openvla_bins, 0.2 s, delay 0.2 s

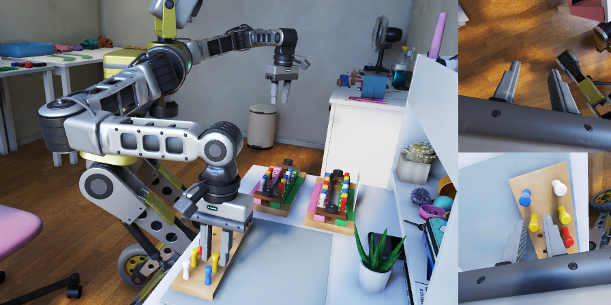R -24 181 645, -5 93 35, -93 -17 32, 23. L 175 -183 1277, -6 93 35, -81 16 -56, 39. Base. Camera 448, 5 -94 -35

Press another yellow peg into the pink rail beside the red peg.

128 131 130 128 128 128 54 128 128 128 128 128 128 91 128 128 128
